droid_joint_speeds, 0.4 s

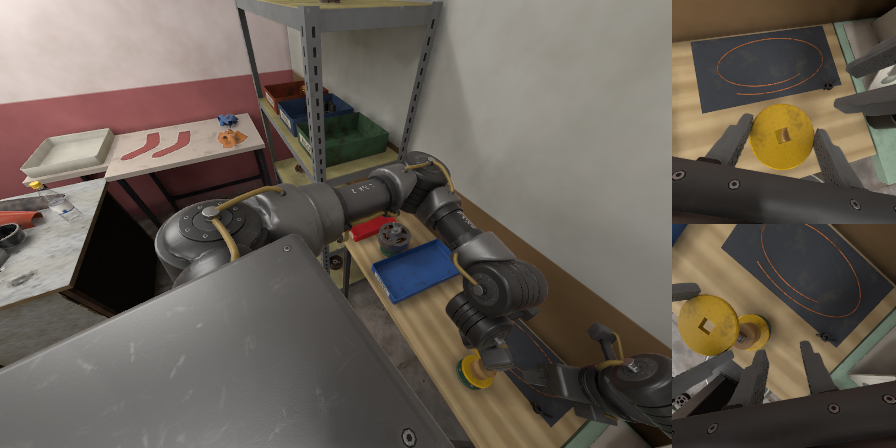R joints 101 18 -121 114 -51 -11 -43, 487 -103 984, 16 16 -97, 71 -70 0, 37. L joints 80 9 -100 117 -73 -46 -21, 466 -11 975, 46 -30 -84, -55 -84 0, 69. Torso joints 837. Base. Camera 95 65 1533, 38 57 -73, 83 -55 0

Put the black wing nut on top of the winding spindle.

[-0.12, 0.03, -0.15, -0.43, 0.05, 0.40, -1.48, 0.67, 0.06, -0.16, -0.24, -0.13, 0.28, -0.01, -0.07, 0.46, 0.000, 0.000, 0.000, 0.000]
